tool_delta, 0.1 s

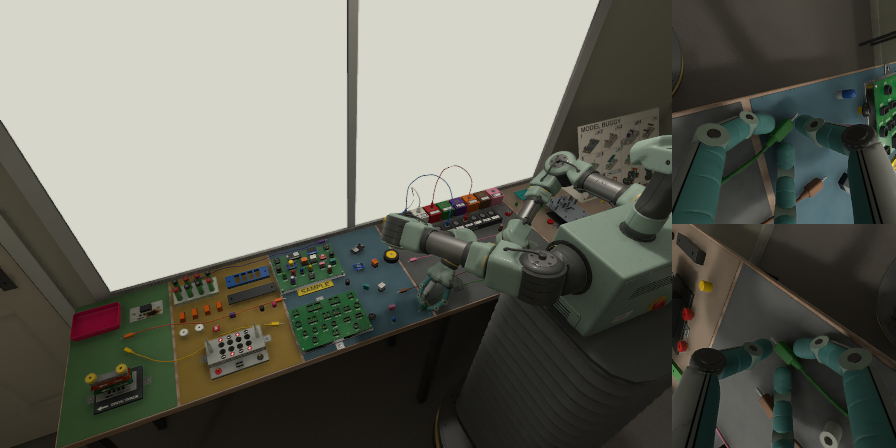R 696 1081 963, 64 74 22, -70 67 -25, 24, tips 0 -21 147, 18 9 146, -18 9 146. L 269 1082 794, -49 75 -46, -54 -67 -51, 24, tips 0 21 147, 18 -8 146, -18 -8 146. Base. Camera 1099, -1 67 74, 100 2 0

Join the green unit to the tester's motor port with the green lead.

R500500503500500500493t500502499i499501500m501501500 L500499502500500500487t500495500i491503501m509502501 B500500500
